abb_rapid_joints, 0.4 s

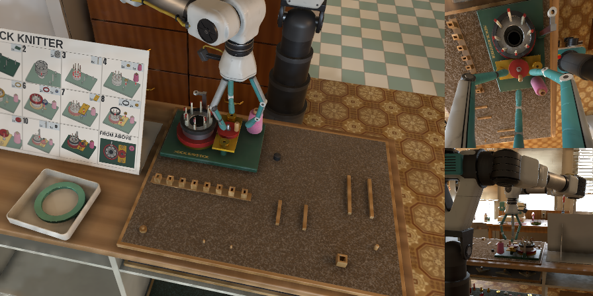R joints 80 44 -85 108 -98 89 100, 448 -112 906, -2 2 -100, -80 60 2, 56, tips 0 -34 200, 30 17 200, -30 17 199. Torso joints 372. Base. Camera 1184 8 1583, -68 -13 -72, -23 97 4
MoveAbsJ [80.5,43.8,-85.5,107.8,-97.7,89.2,100.5], vmax, fine, tool0;
g_MoveTo 56.1;
Set_thumb [0.0,-34.1,199.8];
Set_index [30.1,17.2,199.6];
Set_middle [-30.1,17.0,199.4];
Set_torso [372.1];
Set_base [0.0,0.0,0.0];

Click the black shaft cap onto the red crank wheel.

MoveAbsJ [78.0,28.9,-85.6,99.9,-102.2,90.0,133.0], vmax, fine, tool0;
g_MoveTo 42.2;
Set_thumb [0.0,-26.4,199.3];
Set_index [23.7,13.8,199.5];
Set_middle [-24.2,14.0,199.3];
Set_base [0.0,0.1,0.0];
